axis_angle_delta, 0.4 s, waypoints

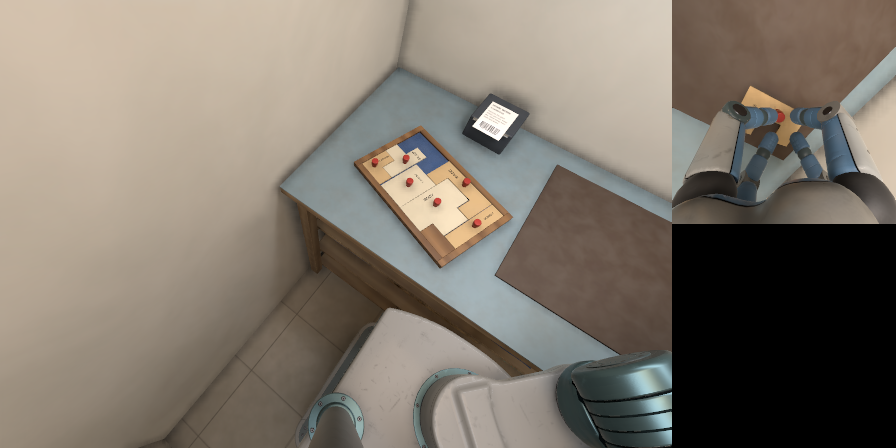R 664 -367 67, 19 17 -97, 98 -7 18, 31, tips 0 -25 157, 25 0 158, 0 25 157, -25 0 157. Base. Camera -10 199 727, 35 25 -90, 58 -81 0

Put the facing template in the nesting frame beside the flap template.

position: 0.0 0.0 -3.0; rotation: 0.76 0.60 0.24 0.1; gripper: 3.1; index: 0.0 0.0 0.0; middle: 0.0 0.0 -0.1; ring: 0.0 0.0 0.0
base: 0.0 0.0 0.0
